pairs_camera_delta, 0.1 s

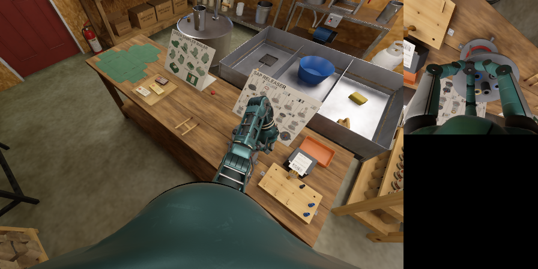R 267 56 794, 0 54 84, -76 -54 35, 20, tips 0 -21 152, 15 9 151, -15 9 151. Base. Head 1 57. Camera 900, 0 -54 -84

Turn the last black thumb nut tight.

position x=+2 y=+1 z=-2 rotation rx=+0.1 ry=+0.5 rz=+0.9 grip=-1 thumb thumb_x=+0 thumb_y=-1 thumb_z=+0 index index_x=+1 index_y=+0 index_z=+0 middle middle_x=-1 middle_y=+0 middle_z=+0
